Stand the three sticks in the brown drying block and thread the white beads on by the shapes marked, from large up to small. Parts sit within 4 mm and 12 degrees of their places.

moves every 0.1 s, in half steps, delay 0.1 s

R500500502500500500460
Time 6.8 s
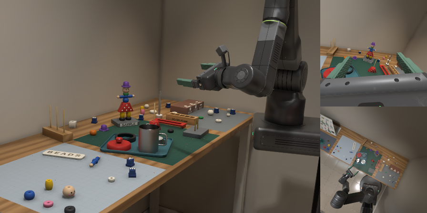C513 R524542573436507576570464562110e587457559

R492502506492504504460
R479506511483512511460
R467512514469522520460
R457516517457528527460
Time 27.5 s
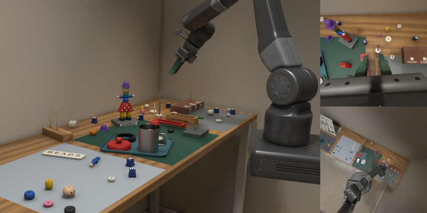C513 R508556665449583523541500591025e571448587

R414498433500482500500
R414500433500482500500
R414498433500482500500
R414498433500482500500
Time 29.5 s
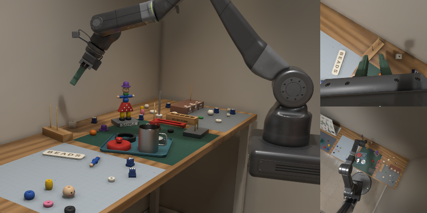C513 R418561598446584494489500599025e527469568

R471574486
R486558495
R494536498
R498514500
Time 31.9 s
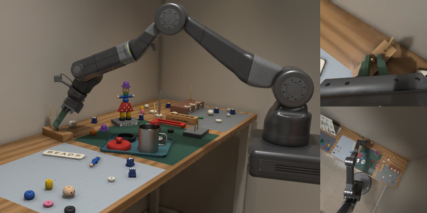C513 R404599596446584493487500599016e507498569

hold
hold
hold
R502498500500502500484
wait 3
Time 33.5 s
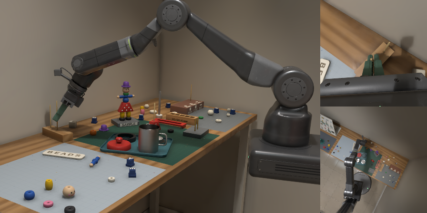C513 R404592596446584493487500599003e508494569

R502406500
R508392506
R517390513
R529396524500502500500
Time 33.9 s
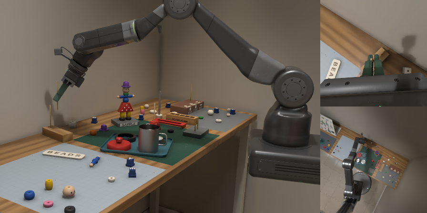C513 R405572597446584493487500599003e514485568

R542404536500504500500
R557420549500506500500
R569438558500508500500
R576456566498510500500
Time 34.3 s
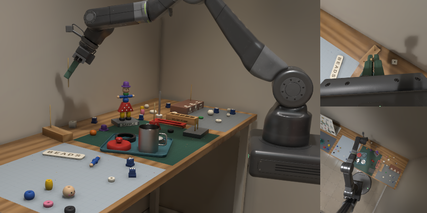C513 R417552608445584495491500600003e527470571

R580472571500510500500
R584486573500512498500
R586494573500512498500
R586498573500512500500
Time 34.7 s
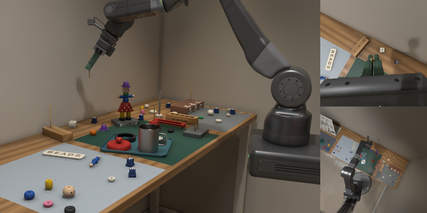C513 R434548623445584499499500600003e538462576

R584500573500514500500
R584498573500514500500
R586498573502514500500
R586498575502514500500
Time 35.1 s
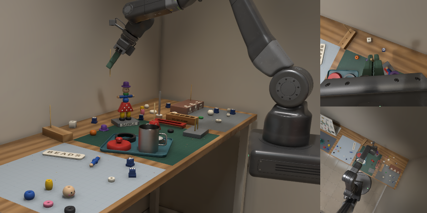C513 R450548638445583504508500600003e545458580

R586498573500514498500
R586500573500514498500
R586498573500516500500
R584498573500516500500
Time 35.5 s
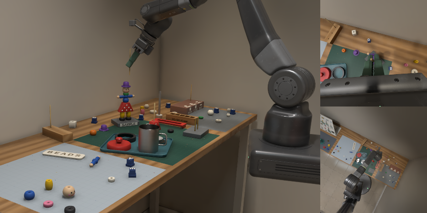C513 R468548654446584510518500598003e553455585

R584498573500516500500
R586498573502516500500
R586498571502516500500
R586498571500516498500
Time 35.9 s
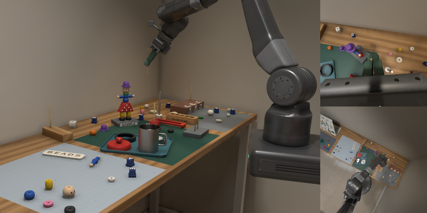C513 R489548672448583517532500595003e563454592

R586498573500514498500
R586498573500514500500
R586498571500516500500
R586498571502516500500
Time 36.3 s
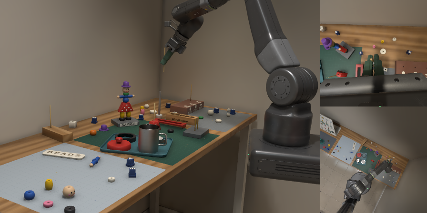C513 R507548689450584522542501591003e569455599

R584498573502516500500
R586500573500516500500
R584504573500516500500
R582518571500514500500
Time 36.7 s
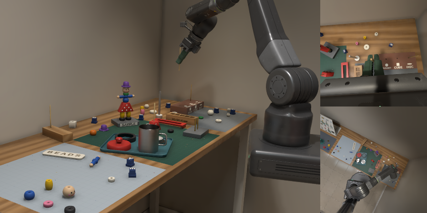C513 R523548703453584527551501586003e573457605

R576534570502512500500
R564556562502512500500
R549574553
R532592540500504498500
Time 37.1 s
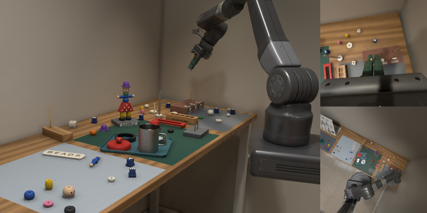C513 R538558718455584532558500581003e577463616

R516600527
R503600516
R496590508
R494564502
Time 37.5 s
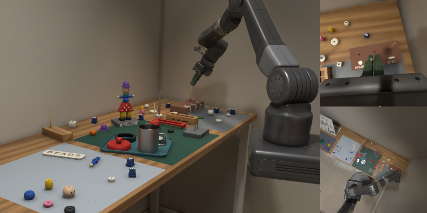C513 R540579724456584532559500581003e576475627

R496538500
R498516498
hold
hold
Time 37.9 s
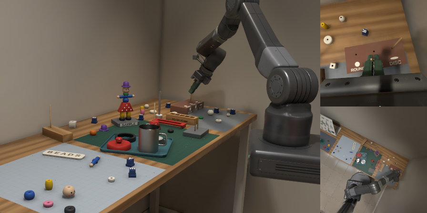C513 R539587724456584532559500581003e575480631

R502498498
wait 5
R490502505500498502500
R481506511
R475512517502500500500
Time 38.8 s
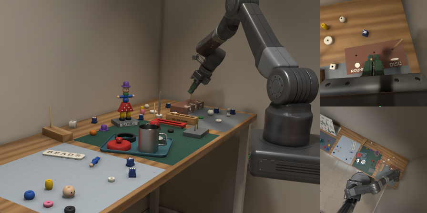C513 R538588725455584532559501581003e574481632

R475512517
R479512513
R484510509
R492508504
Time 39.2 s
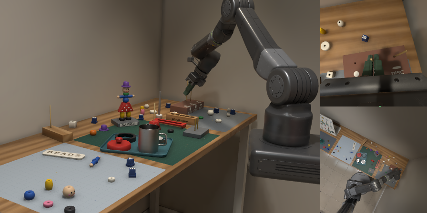C513 R533591729456584532559500581003e571486634

R498508500
R502510498
R502514498
R502516498
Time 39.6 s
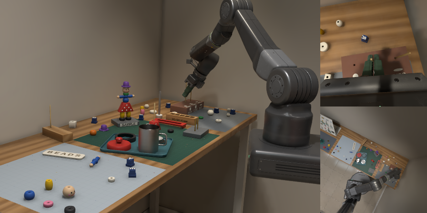C513 R532594729456583533559500581003e570488636

R502518498
R502516498
R500514498
R500508498
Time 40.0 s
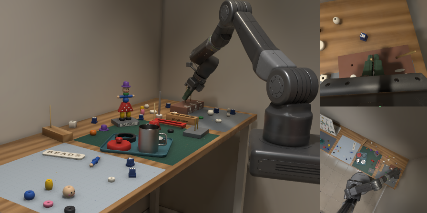C513 R533597729456584532559500581003e570490637

hold
hold
hold
R502498496500500500519
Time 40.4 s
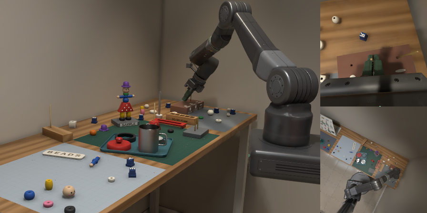C513 R532598729456584533559500581003e570491637

hold
hold
hold
hold
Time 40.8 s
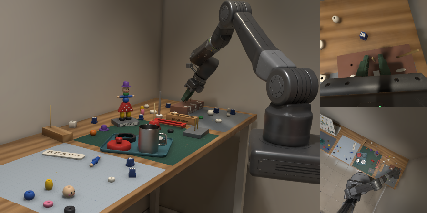C513 R532598729456584532559500581022e570491637

hold
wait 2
R502480498
R504458498
R506428496
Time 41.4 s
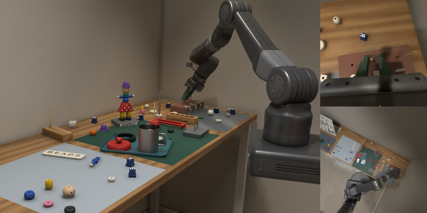C513 R533594729456584533559500581022e570488636

R506404494500500500503
R503388490
R499388486
R486394473
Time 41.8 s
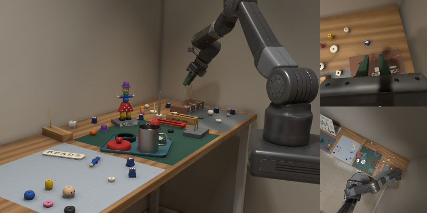C513 R533572727456584533559500581022e573477628

R468406458500498502503
R446430439500494500503
R430454426500490500500
R421476420500488500500
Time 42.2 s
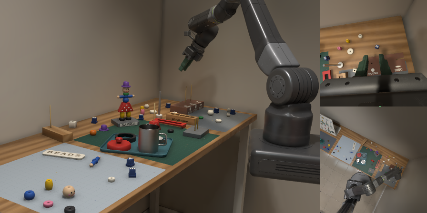C513 R525558718455583531557500582025e572468619

R419490419500488500500
R419498419500488500500
R419498419500488502500
R419498419500488502500
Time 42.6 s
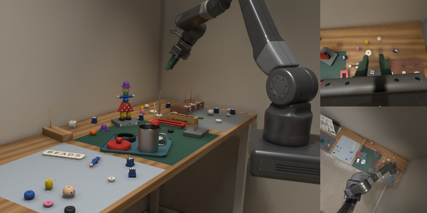C513 R505556699452583527548500588025e565462607

R419498419500488500500
R419498417500486500500
R419498417500486500500
R419498419500488502500
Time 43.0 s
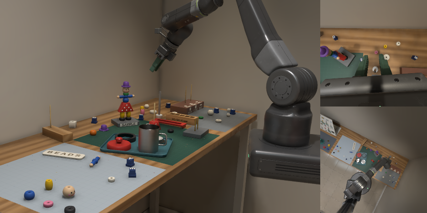C513 R489556683449583523541499591025e560460601

R419498419498488502500
R419498419498488500500
R419498419500488500500
R419498419500488502500
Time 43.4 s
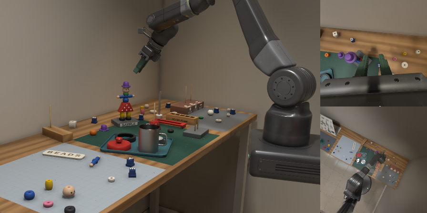C513 R469556664447583517531500595025e551459591

R421496418500488502500
R421498418500488500500
R419498417500488500500
R419498417500488502500
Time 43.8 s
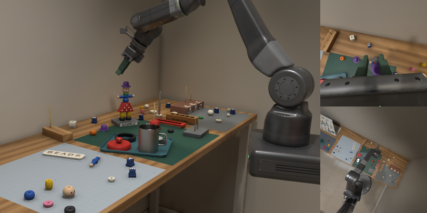C513 R452556646446583513523500597025e544461584

R419496419500490502500
R421498418500490500500
R421498418500488500500
R421498418500488502500
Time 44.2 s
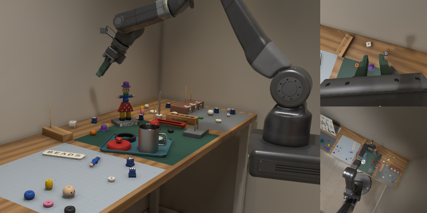C513 R434556629445583508515500599025e535465577

R419498419500490502500
R419500419500490502500
R421506420500490500500
R426526430500490500500
